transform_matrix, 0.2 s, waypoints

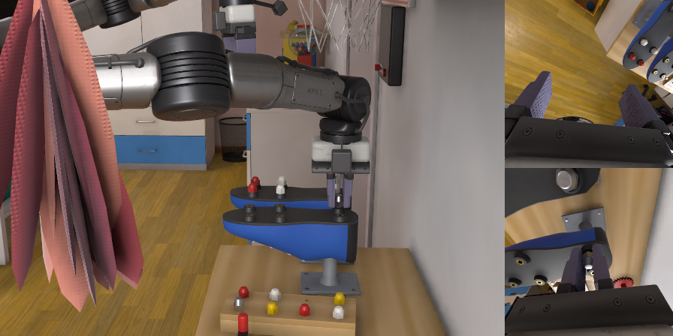R 673 -21 153, 0 0 -100, 98 -22 0, 14. L 544 297 362, 5 -4 -100, 13 -99 4, 94. Camera 375 -1044 500, 14 95 -27, 99 -15 -1
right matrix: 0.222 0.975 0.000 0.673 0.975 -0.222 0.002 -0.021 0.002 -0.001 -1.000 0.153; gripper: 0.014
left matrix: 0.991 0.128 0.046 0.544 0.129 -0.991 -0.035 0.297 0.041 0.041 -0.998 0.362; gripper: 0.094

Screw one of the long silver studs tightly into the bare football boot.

right matrix: 0.355 0.935 0.000 0.674 0.935 -0.355 0.002 -0.021 0.002 -0.001 -1.000 0.151; gripper: 0.000
